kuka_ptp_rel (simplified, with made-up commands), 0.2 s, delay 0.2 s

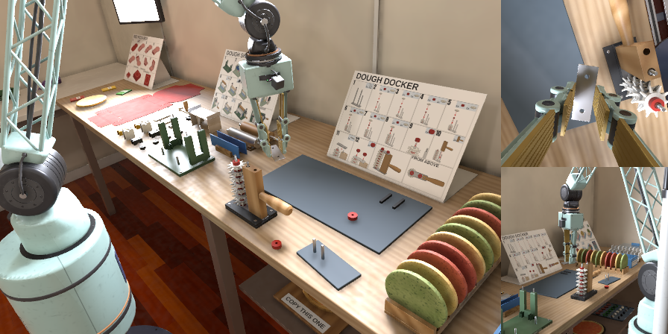R joints 27 20 116 0 43 -90, 590 -285 182, 1 -1 -100, -89 45 -2, 29. Torso joints 88. Camera -23 -1017 672, 50 71 -50, 76 -63 -13

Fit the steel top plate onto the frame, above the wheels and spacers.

PTP_REL {A1 1.00, A2 -2.90, A3 2.58, A4 0.74, A5 0.11, A6 -9.81}
GRIP(19.8)
